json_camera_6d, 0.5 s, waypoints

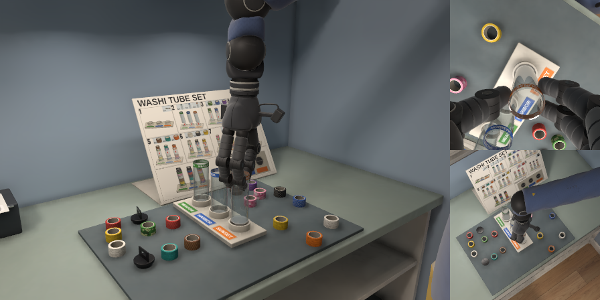R 35 57 833, -2 96 29, -45 25 -86, 30, tips 0 -27 176, 15 25 178, -15 27 178. Base. Camera 442, 1 -96 -29
{"arm": {"position": [0.035, 0.057, 0.833], "rotation": [0.891, 0.148, -0.428, -0.453, 0.247, -0.857], "gripper": 0.030, "thumb": [0.000, -0.027, 0.176], "index": [0.015, 0.025, 0.178], "middle": [-0.015, 0.027, 0.178]}, "base": [0.000, 0.000, 0.000]}

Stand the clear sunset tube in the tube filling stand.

{"arm": {"position": [0.035, 0.069, 0.837], "rotation": [0.891, 0.153, -0.426, -0.452, 0.243, -0.858], "gripper": 0.016, "thumb": [0.000, -0.022, 0.175], "index": [0.015, 0.020, 0.176], "middle": [-0.015, 0.022, 0.177]}, "base": [0.000, 0.001, 0.001]}
